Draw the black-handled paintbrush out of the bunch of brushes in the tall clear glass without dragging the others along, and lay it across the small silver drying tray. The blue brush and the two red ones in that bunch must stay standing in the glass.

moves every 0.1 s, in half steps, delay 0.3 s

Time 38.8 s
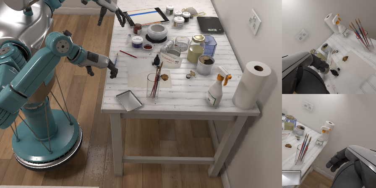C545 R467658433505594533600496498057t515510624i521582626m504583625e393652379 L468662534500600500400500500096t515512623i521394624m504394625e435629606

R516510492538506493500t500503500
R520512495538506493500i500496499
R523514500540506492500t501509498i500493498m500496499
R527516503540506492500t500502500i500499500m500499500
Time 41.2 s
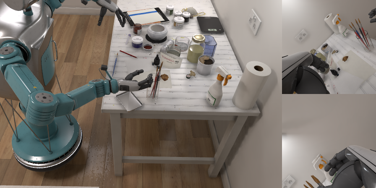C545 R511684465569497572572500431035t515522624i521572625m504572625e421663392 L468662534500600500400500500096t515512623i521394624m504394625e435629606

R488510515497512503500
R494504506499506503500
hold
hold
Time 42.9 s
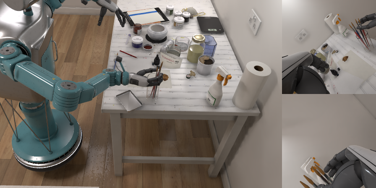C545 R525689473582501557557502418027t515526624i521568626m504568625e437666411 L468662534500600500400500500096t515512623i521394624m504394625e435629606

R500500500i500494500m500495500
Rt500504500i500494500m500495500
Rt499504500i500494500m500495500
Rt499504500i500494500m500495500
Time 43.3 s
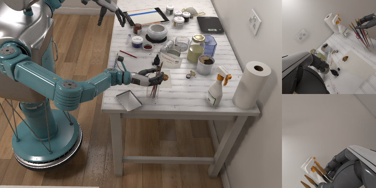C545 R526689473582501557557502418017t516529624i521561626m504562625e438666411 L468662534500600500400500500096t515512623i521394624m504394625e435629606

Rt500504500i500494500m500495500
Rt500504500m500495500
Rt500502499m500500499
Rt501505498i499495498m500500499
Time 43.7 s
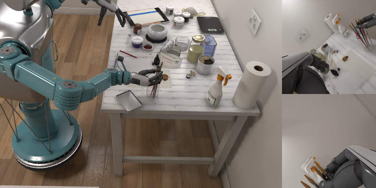C545 R526689473582501557557502418006t515534624i521554626m504556625e438666411 L468662534500600500400500500096t515512623i521394624m504394625e435629606

hold
Rt501507498i500495498m500498499
hold
R500496500
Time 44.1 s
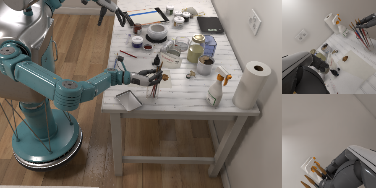C545 R526689473582501557557502418003t515534624i521552626m504553625e438666411 L468662534500600500400500500096t515512623i521394624m504394625e435629606

R500488500
R501476497
R503464497
R505448496
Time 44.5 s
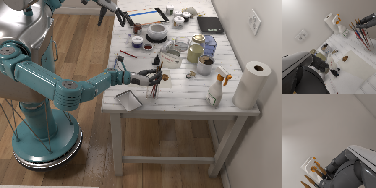C545 R526689473582501557557502418002t515535624i522551626m504553625e438666411 L468662534500600500400500500096t515512623i521394624m504394625e435629606

R504432494e495454491
R506418494e494430496
R506406492e492414503
R506398492e485414501
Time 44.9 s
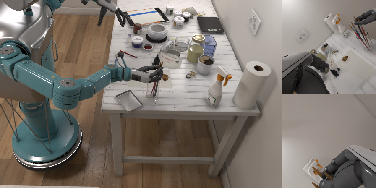C545 R527681473582501557557502418002t515535624i522551626m504553625e437662410 L468662534500600500400500500096t515512623i521394624m504394625e435629606

R507394491e482418502
R506394494e480424503
R503394497e475424507
R500398500e475426513
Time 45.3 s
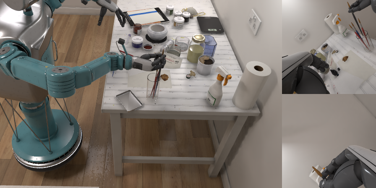C545 R528662471582501557557502418002t515535624i522551626m504553625e435646409 L468662534500600500400500500096t515512623i521394624m504394625e435629606

R500416500
R502436499
R499454498e487472507
R498472501e490476508
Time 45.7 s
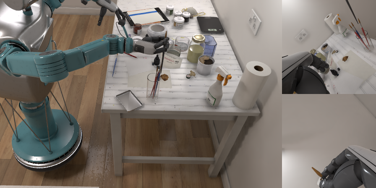C545 R529640470582501557557502418002t515535624i522551626m504553625e430630411 L467662534500600500400500500096t515512623i521394624m504394625e435629606

hold
hold
hold
hold
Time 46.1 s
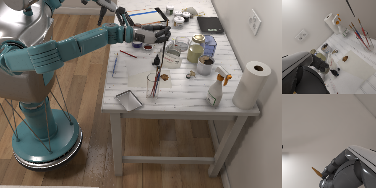C545 R529630470582501557557502418002t515535624i522551626m504553625e428623412 L468662534500600500400500500096t515512623i521394624m504394625e435629606

R500500500509504501500
R502498499516510503500
R501500502524516506500
R499500503531520508500
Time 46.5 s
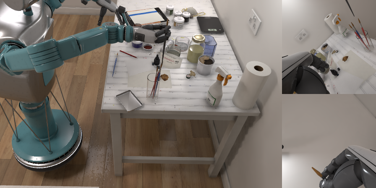C545 R529630470582501557557503418002t515535624i522551626m504553625e427623413 L468662534500600500400500500096t515512623i521394624m504394625e435629606

R494506502532522508500
R492510501531522508500
R491514503531522510500
R486518503531522510500
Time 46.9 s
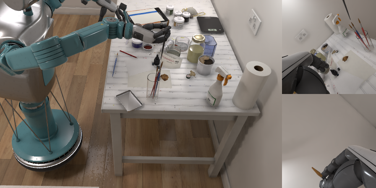C545 R529629470589495546546521414002t515535624i522551626m504553625e430623416 L468662534500600500400500500096t515512623i521394624m504394625e435629606

R482522504531522510500
R482526502529522511500
R480530503530524513500
R478534504530524513500
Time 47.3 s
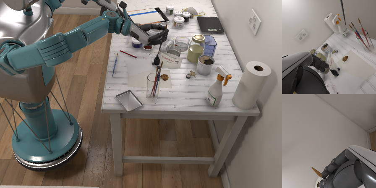C545 R527633470595493530530543415002t515535624i522551626m504553625e433623421 L468662534500600500400500500096t515512623i521394624m504394625e435629606

R473538503530524513500
R471542502528524513500
R469542503528522513500
R469546503529524515500
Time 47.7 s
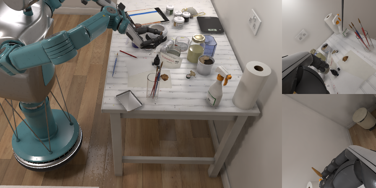C545 R522640470599497512512563423002t515535624i522551626m504553625e435624425 L468662534500600500400500500096t515512623i521394624m504394625e435629606

R469550503527524516500
R467552503527524516500e510512511
R467554501527524516500e508514504
R464554500528524518500e510518503
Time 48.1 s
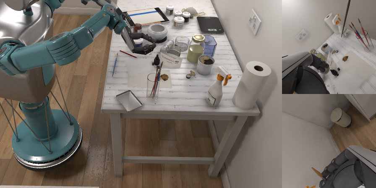C545 R516649470600506495492578438002t515535624i522551626m504553625e438627428 L468662534500600500400500500096t515512623i521394624m504394625e435629606

R464558500526524520500e510524499
R464558500526524518500e510524499
R463560498526524518500e508526493
R465562498526522520500
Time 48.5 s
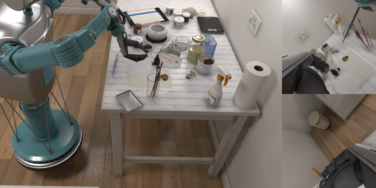C545 R508661469596520481473586457002t515535624i522551626m504553625e440630429 L468662534500600500400500500096t515512623i521394624m504394625e435629606

R465562498524522521500
R463562498524524521500
R465562498524524521500
R467562497524522521500
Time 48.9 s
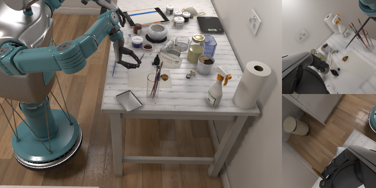C545 R500675469588538471455587480002t515535624i522551626m504553625e442636428 L468662534500600500400500500096t515512623i521394624m504394625e435629606

R467562497525522523500
R469562496525522523500
R470560494525522523500e496532476
R474560492523522524500
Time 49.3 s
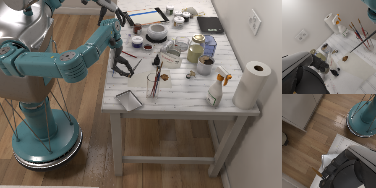C545 R492689468575556465441581503002t515535624i522551626m504553625e443643425 L468662534500600500400500500096t515512623i521394624m504394625e435629606

R476556492523522524500
R476556494523520524500
R478554493523520524500
R481552490523520524500
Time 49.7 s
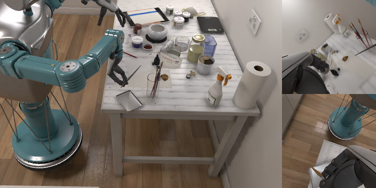C545 R485702467558574466431567527002t515535624i522551626m504553625e442650420 L468662534500600500400500500096t515512623i521394624m504394625e435629606

R485548488524522525500
R490546489524522525500
R492544488523520524500
R493540487523518524500
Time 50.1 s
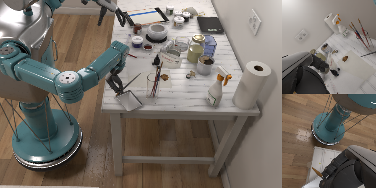C545 R480714465539588472427548548002t515535624i522551626m504553625e440659415 L468662534500600500400500500096t515512623i521394624m504394625e435629606

R498534488521518522500
R500526489517516519500
R501518491514512514500
R502512493510508509500
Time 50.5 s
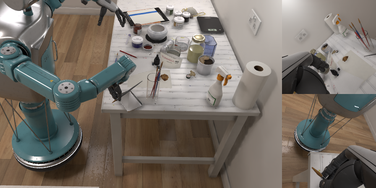C545 R478723463519597483428525565002t515535624i522551626m504553625e438667411 L468662534500600500400500500096t515512623i521394624m504394625e435629606

R503506497506504504500
hold
hold
hold
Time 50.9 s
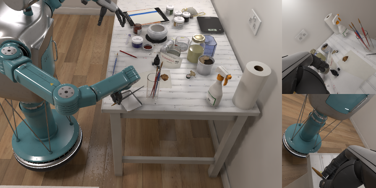C545 R478727462509599491432512572002t515535624i522551626m504553625e436671410 L468662534500600500400500500096t515512623i521394624m504394625e435629606

R499512498503500497500e495498493
R501524496506500494500
R501528496
R500524500
R501518502
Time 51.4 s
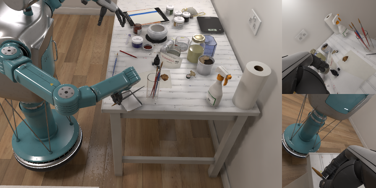C545 R478728462509599492432512573002t515535624i522551626m504553625e436671410 L468662534500600500400500500096t515512623i521394624m504394625e435629606

R500512500
R500506500
hold
hold
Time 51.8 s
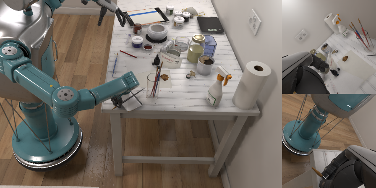C545 R478733461511599494432512573002t515535624i522551626m504553625e435673409 L468662534500600500400500500096t515512623i521394624m504394625e435629606

hold
Rt500503500i499498500
Rt499500500i500499500m500499500
Rt500499500i500501500m500501500
Rt500499500i500502500m500502500
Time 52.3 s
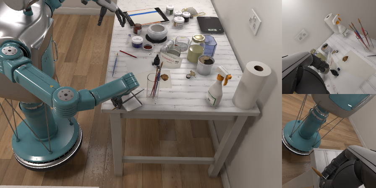C545 R478733461511599494432512573002t515535624i522551626m504553625e435674409 L468662534500600500400500500096t515512623i521394624m504394625e435629606

Rt501498500i500503500m500503500
Rt500497500i500503500m500503500
Rt500492500i500512500m500510500
Rt500495500i500512500
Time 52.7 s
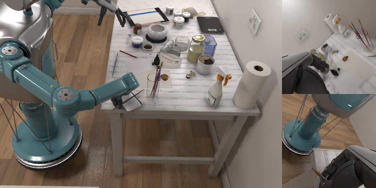C545 R478733461511599494432512573005t515533624i522552626m504554625e435674409 L468662534500600500400500500096t515512623i521394624m504394625e435629606

Rt500498500i500509500
hold
hold
hold
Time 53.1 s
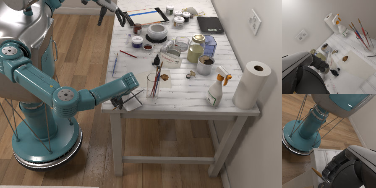C545 R478733461511599494432512573020t515527625i522562626m504563625e435674409 L468662534500600500400500500096t515512623i521394624m504394625e435629606

R500492500
R500480500
R497458503t500495500i499505500m500505501
R493432509t500490500i499510500m500511501
R482416521t500487500i500512499m500513500
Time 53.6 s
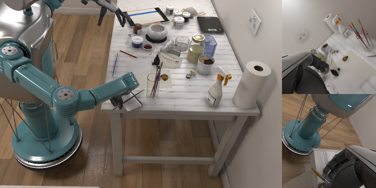C545 R478732461511599494433512573022t515528625i522566626m504565625e435673409 L468662534500600500400500500096t515512623i521394624m504394625e435629606

R470412536e502460495
R459422551e504462499
R450436562i500502500e506470506
R450454562
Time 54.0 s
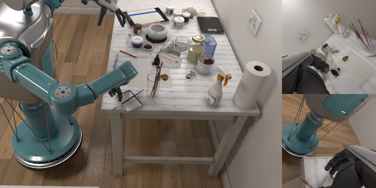C545 R475718465512599494433512573044t515517625i521576625m504577625e435669408 L468662534500600500400500500096t515512623i521394624m504394625e435629606

R457470553
R472486535
R486496515
R497500503
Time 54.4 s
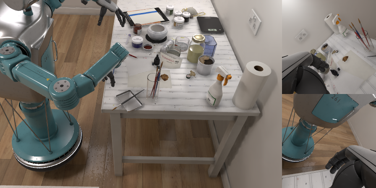C545 R466705477512599494433512573050t515514624i521579625m504579625e436662409 L468662534500600500400500500096t515512623i521394624m504394625e435629606

hold
hold
hold
hold
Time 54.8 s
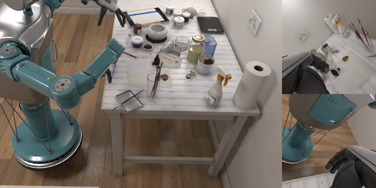C545 R463704480511599494433512573050t515514625i521579625m504579625e437662410 L468662534500600500400500500096t515512623i521394624m504394625e435629606

hold
hold
hold
hold
